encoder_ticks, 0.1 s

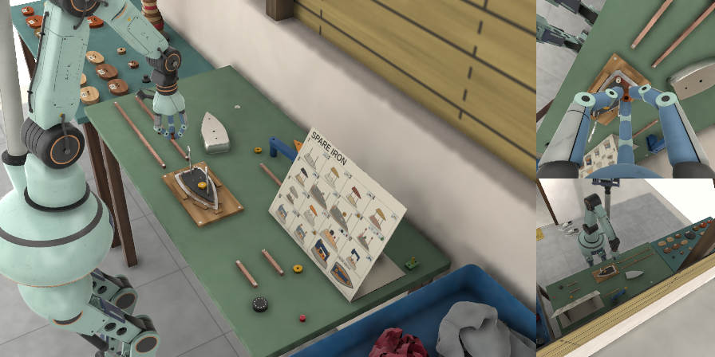R joints -14 7 131 -3 35 6, 321 88 161, 0 1 -100, 99 17 0, 11, tips 0 -12 146, 12 7 146, -12 7 146. Torso joints 276. Base. Camera -221 -1389 1246, 39 67 -63, 86 -51 0
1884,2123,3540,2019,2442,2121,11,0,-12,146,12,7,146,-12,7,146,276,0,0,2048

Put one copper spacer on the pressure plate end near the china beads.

1956,2126,3507,2030,2474,2004,0,0,-8,144,6,4,143,-6,4,143,276,0,0,2048
